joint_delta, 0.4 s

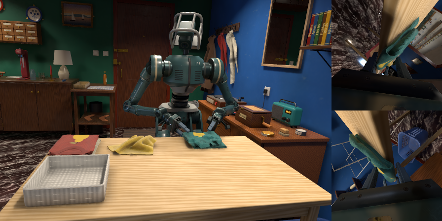R joints -10 29 -29 122 -154 32 -77, 395 -61 814, 67 62 -41, -52 0 -85, 50. L joints -9 34 -31 124 -155 31 -70, 393 71 820, 67 -62 -42, 53 1 85, 50. Torso joints 381. Base. Camera 1533 -399 1229, -96 18 -23, 17 98 5

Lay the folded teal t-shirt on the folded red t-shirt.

R500500499500499500501492 L500500500500500500501491 B500500500
